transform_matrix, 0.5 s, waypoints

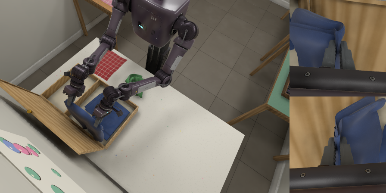R 729 -105 313, 67 0 -74, -74 0 -67, 8. L 730 102 313, 67 0 -74, 74 0 67, 8. Base. Camera 812 393 1208, -39 -18 -90, -58 81 9
right matrix: -0.004 -0.743 0.670 0.729 -1.000 0.002 -0.004 -0.105 0.002 -0.670 -0.743 0.313; gripper: 0.008
left matrix: 0.003 0.742 0.671 0.730 1.000 -0.003 -0.001 0.102 0.001 0.671 -0.742 0.313; gripper: 0.008
base: 0.000 0.000 0.000

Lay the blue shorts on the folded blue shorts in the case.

right matrix: -0.003 -0.746 0.665 0.729 -1.000 0.002 -0.002 -0.105 0.000 -0.665 -0.746 0.267; gripper: 0.005
left matrix: 0.002 0.747 0.664 0.729 1.000 -0.003 0.000 0.102 0.002 0.664 -0.747 0.266
